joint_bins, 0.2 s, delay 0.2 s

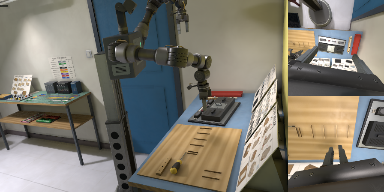R joints 83 25 -104 88 -73 -6 156, 540 -200 191, 0 1 -100, 6 100 1, 17. L joints 156 32 -128 109 -78 50 128, 432 287 627, 0 0 -100, 44 90 0, 110. Torso joints 931. Base. Camera 526 -1579 738, -24 93 -30, 97 20 -15

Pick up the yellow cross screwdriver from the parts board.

128 128 128 128 128 128 128 39 128 128 128 128 128 128 128 255 128 128 128 123
